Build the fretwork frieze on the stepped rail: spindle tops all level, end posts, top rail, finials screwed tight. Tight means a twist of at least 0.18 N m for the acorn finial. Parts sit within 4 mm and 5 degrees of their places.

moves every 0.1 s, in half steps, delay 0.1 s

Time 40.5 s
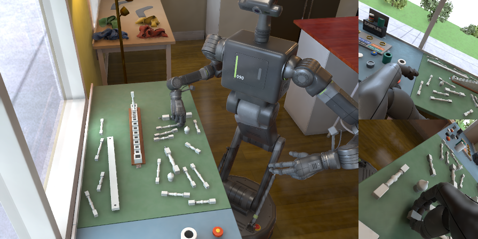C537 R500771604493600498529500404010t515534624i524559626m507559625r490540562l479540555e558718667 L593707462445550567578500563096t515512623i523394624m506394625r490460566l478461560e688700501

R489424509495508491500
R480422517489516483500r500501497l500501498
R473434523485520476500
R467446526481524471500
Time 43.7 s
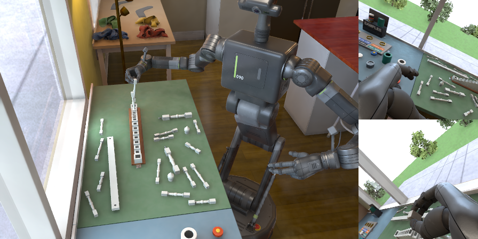C537 R437720633524514404404491475010t514534624i523559626m506559625r489543556l478542551e524713672 L593707462445550567578500563096t515512623i523394624m506394625r490460566l478461560e688700501

R494530474492512488500
R502518480
hold
hold
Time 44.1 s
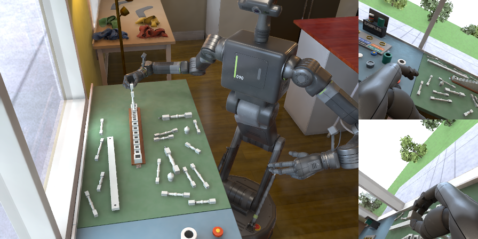C537 R434726629516506401401499484010t514534624i523559626m506559625r489543556l478542551e526717669 L593707462445550567578500563096t515512623i523394624m506394625r490460566l478461560e688700501

hold
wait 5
R502504496500504497500
R503510495500508497500t503522492i498488495
R503516495500510497500
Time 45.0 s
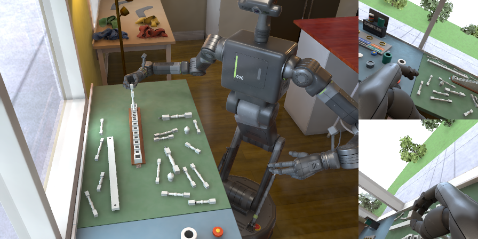C537 R434726629515507401401499485010t514534624i523559626m506559625r489543556l478542551e527717669 L593707462445550567578500563096t515512623i523394624m506394625r490460566l478461560e688700501

R502516493500508497500
R500514494
R499512496
R499510498
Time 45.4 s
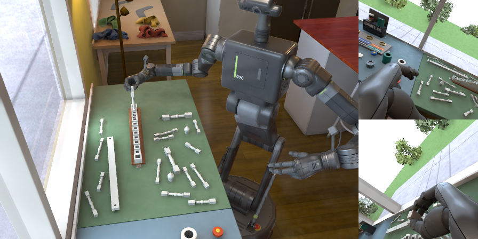C537 R435729628510506401401501490010t514534624i523558625m506559625r489543556l478542551e530719667 L593707462445550567578500563096t515512623i523394624m506394625r490460566l478461560e688700501

R499508498
hold
hold
hold
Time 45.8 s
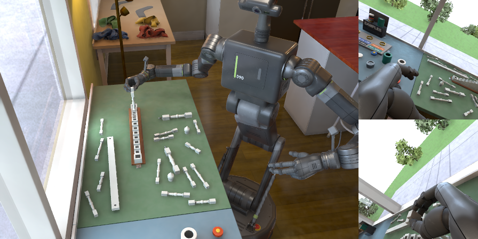C537 R435730628510506401401501490010t515534624i524558625m506559625r489543556l478542551e529720667 L593707462445550567578500563096t515512623i523394624m506394625r490460566l478461560e688700501

R499496498
R498488501
R498480504
R497476505501500502500
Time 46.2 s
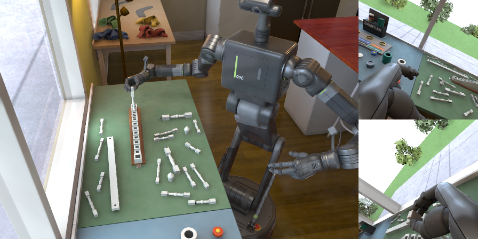C537 R435729628510506401401501490010t515534624i524558625m506559625r489543556l478542551e530719667 L593707462445550567578500563096t515512623i523394624m506394625r490460566l478461560e688700501

R498482504
hold
hold
hold
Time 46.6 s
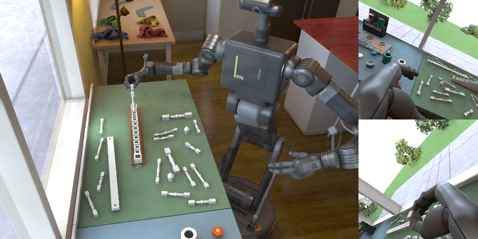C537 R434726629510507401401501490010t515534624i524558625m506559625r489543556l478542551e530718668 L593707462445550567578500563096t515512623i523394624m506394625r490460566l478461560e688700501

R499506496
R499512493502498499500
R498518491
R498516494501496502500
R499514496501498502500
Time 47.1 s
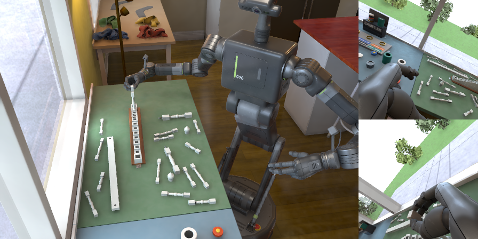C537 R434728629511507401401501489010t515534624i524558625m506559625r489543556l478542551e529719668 L593707462445550567578500563096t515512623i523394624m506394625r490460566l478461560e688700501

R500510497
hold
R499504498
R499502498
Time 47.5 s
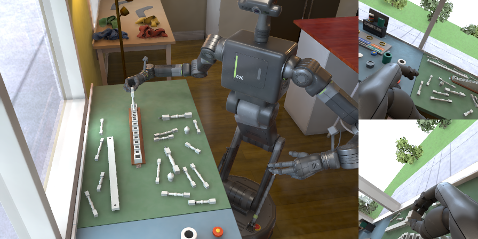C537 R434730628512508401401501488010t515534624i524558625m506559625r489543556l478542551e528719667 L593707462445550567578500563096t515512623i523394624m506394625r490460566l478461560e688700501

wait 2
R499504498t503532486i497483493m500484492
R499510498t505538480i496480491m499481489
R499514498t505539479i496479490m498480489
R499518498
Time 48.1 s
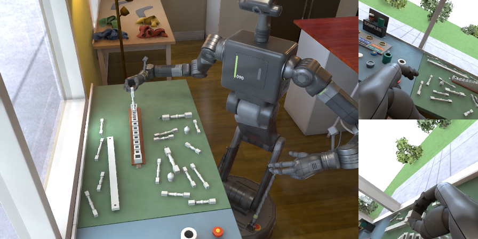C537 R434731628512508401401500488009t516534624i522558625m509558625r489543556l478542551e528720667 L593707462445550567578500563096t515512623i523394624m506394625r490460566l478461560e688700501

R499522498t504539480i499478490
R500526500
R500526500502502499500
R500522500t498539479i493480491m498483490
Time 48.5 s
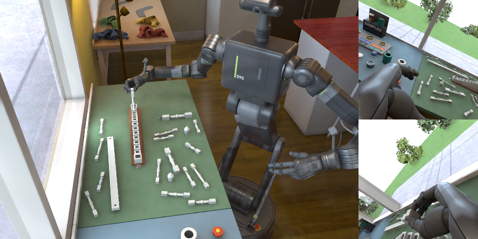C537 R434733628512507401401500488008t520534624i527558625m507557625r489543556l478542551e528720666 L593707462445550567578500563096t515512623i523394624m506394625r490460566l478461560e688700501

hold
hold
Rm496485492
hold
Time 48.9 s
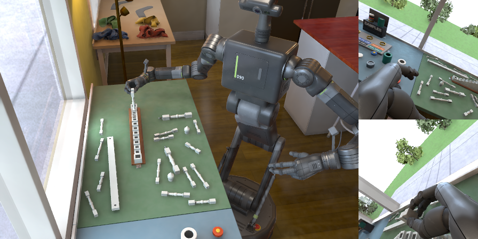C537 R435735628511507401401500489008t522534624i531557625m509556624r489543556l478542551e528721665 L593707462445550567578500563096t515512623i523394624m506394625r490460566l478461560e688700501

Ri488480490
R497514500
R496518498t496539480
R494520500
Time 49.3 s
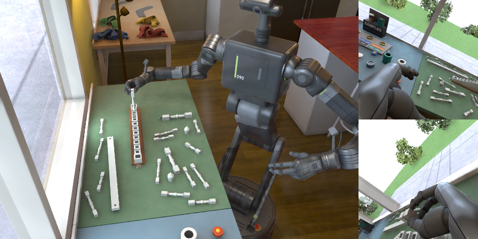C537 R435735628511507401401500489007t521534624i531557625m504555624r489543556l478542551e528721665 L593707462445550567578500563096t515512623i523394624m506394625r490460566l478461560e688700501

R494522500
Rt495538480i489479490m501487493
R497520500
Rt500538480i493481492m501486492
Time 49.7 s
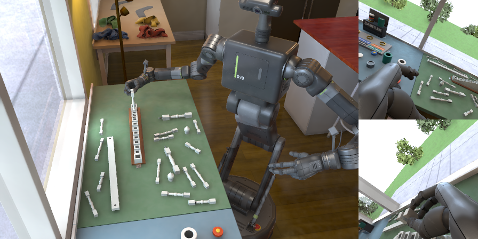C537 R434735628511507401401499489007t521534624i527558625m504555624r489543556l478542551e527721664 L593707462445550567578500563096t515512623i523394624m506394625r490460566l478461560e688700501

Ri499480491
hold
R500512500t496536483i496481492m496487493
R502508499t495532485i496483493m496488494
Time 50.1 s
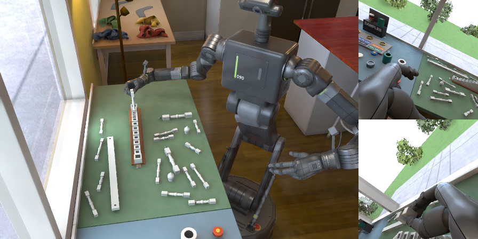C537 R434736628511507401401499489007t524534624i524558625m509555624r489543556l478542551e526722664 L593707462445550567578500563096t515512623i523394624m506394625r490460566l478461560e688700501

R502502499t494530487i496484494m496490495e508492509
R502498499t494528488i496485494
R503494500t496521493i497489496m498493497
Rt499507498i499496499m500497499
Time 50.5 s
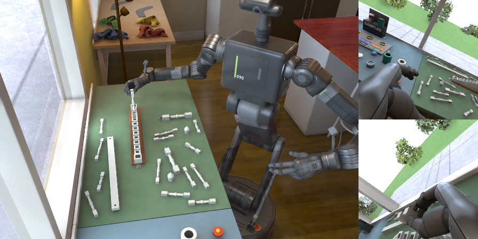C537 R434736628511508401401500489008t523534624i524559626m506555624r489543556l478542551e527721665 L593707462445550567578500563096t515512623i523394624m506394625r490460566l478461560e688700501

R502496499t502500500i501500500m502500500
Rt502499500i501501500m502501500
Rt501499499i501502499m501502499
Rt501499499i500503499m500502499
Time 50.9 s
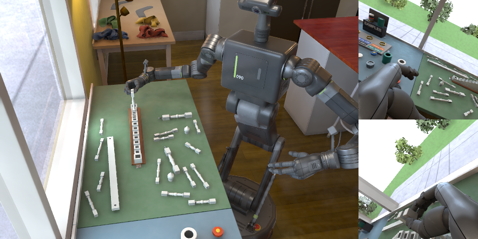C537 R434736629511508401401500489012t523532625i524560626m508557625r489543556l478542551e528720666 L593707462445550567578500563096t515512623i523394624m506394625r490460566l478461560e688700501

Rt499496499i500505500m500506500r500499501l500499501
Rt495494500i499506500m500509501r500500503l500500503
Rt494496500m499507501r500499504l501498505
Rt494499500r501497504l501499503
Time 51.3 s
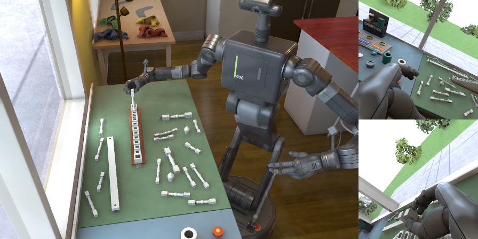C537 R434735628511508401401500489022t522528624i524565625m508563624r490542557l478541552e528720666 L593707462445550567578500563096t515512623i523394624m506394625r490460566l478461560e688700501

R498498501r501498504l501498503
R496492508m499500500r500498503l501499504
R496482519r500500502l501499503
R494468534500498500500r500500502l500500502
